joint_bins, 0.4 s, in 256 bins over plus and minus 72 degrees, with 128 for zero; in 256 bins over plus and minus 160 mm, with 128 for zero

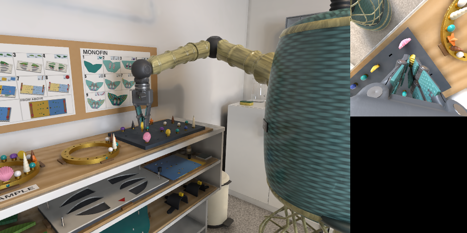R joints 121 53 57 117 103 75 -37, 655 -247 924, -1 0 -100, 100 6 -1, 9. Torso joints 566. Base. Camera 332 661 1162, 19 -96 -21, -98 -20 0

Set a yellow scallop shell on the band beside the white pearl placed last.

121 117 134 110 131 130 61 0 128 128 128 128
